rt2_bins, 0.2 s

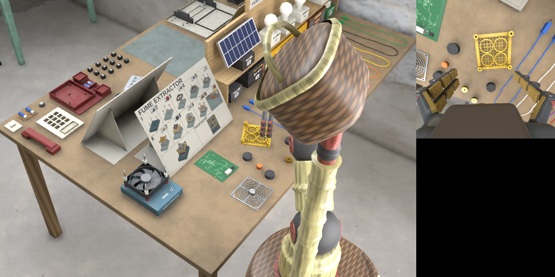R 528 -546 898, -1 1 -100, 46 -89 -1, 132. Base. Camera -252 783 2323, 45 -55 -70, -77 -63 0

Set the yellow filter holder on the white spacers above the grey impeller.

0 129 109 114 128 128 131 0 128 128 128
